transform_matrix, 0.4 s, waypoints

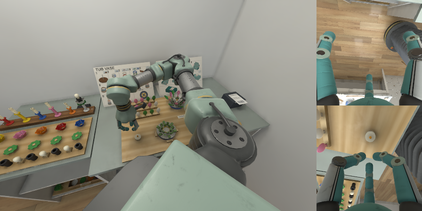R 385 -215 145, 0 0 -100, -63 78 0, 18, tips 0 -17 147, 15 9 147, -15 9 147. L 554 334 340, 0 0 -100, 0 -100 0, 142, tips 0 82 147, 71 -41 147, -71 -41 147. Base. Head -51 45. Camera 78 -63 611, 45 -55 -70, -77 -63 0
right matrix: -0.778 -0.628 -0.005 0.385 -0.628 0.778 0.001 -0.215 0.003 0.004 -1.000 0.145; gripper: 0.018; thumb: 0.000 -0.017 0.147; index: 0.015 0.009 0.147; middle: -0.015 0.009 0.147
left matrix: 1.000 0.001 -0.002 0.554 0.001 -1.000 -0.002 0.334 -0.002 0.002 -1.000 0.340; gripper: 0.142; thumb: 0.000 0.082 0.147; index: 0.071 -0.041 0.147; middle: -0.071 -0.041 0.147
base: 0.000 0.000 0.000
head: -0.887 0.777

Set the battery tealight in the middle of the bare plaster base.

right matrix: -0.672 -0.741 0.000 0.374 -0.741 0.672 0.006 -0.236 -0.004 0.004 -1.000 0.079; gripper: 0.019
left matrix: 1.000 0.001 -0.001 0.554 0.001 -1.000 -0.001 0.334 -0.001 0.001 -1.000 0.340
